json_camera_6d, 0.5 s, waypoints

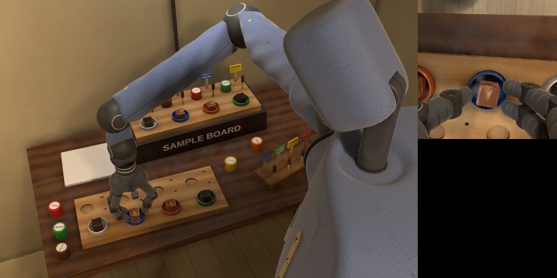R -227 217 1634, 4 74 67, -95 23 -21, 39, tips 0 -31 177, 15 30 178, -15 30 178. Base. Camera 1298, -4 -75 -66
{"arm": {"position": [-0.227, 0.217, 1.634], "rotation": [0.309, 0.627, -0.715, -0.950, 0.232, -0.208], "gripper": 0.039, "thumb": [0.000, -0.031, 0.177], "index": [0.015, 0.030, 0.178], "middle": [-0.015, 0.030, 0.178]}, "base": [0.000, 0.000, 0.000]}

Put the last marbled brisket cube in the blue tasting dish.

{"arm": {"position": [-0.228, 0.215, 1.636], "rotation": [0.171, 0.651, -0.740, -0.985, 0.136, -0.108], "gripper": 0.017, "thumb": [0.000, -0.019, 0.177], "index": [0.015, 0.019, 0.178], "middle": [-0.015, 0.018, 0.178]}, "base": [0.000, 0.000, 0.000]}
